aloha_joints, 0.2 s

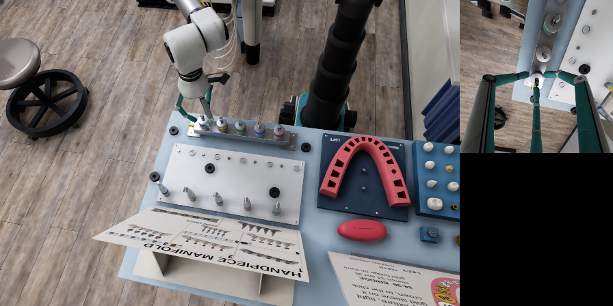R joints 14 67 -28 122 64 -92 54, 423 -402 65, 0 -1 -100, 97 -24 0, 36, tips 0 -24 200, 21 13 200, -21 12 200. Torso joints 491. Base. Camera 905 -146 868, -42 -17 -89, -22 97 -8
[0.243, 1.174, -0.482, 2.135, 1.120, -1.604, 0.938, 0.20, 0.000, -0.024, 0.200, 0.021, 0.013, 0.200, -0.021, 0.012, 0.200, 0.491, 0.000, 0.000, 0.000]

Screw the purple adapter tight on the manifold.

[0.287, 1.217, -0.549, 2.136, 1.146, -1.555, 0.323, 0.21, 0.000, -0.024, 0.200, 0.022, 0.012, 0.199, -0.021, 0.012, 0.200, 0.491, 0.000, 0.000, 0.000]
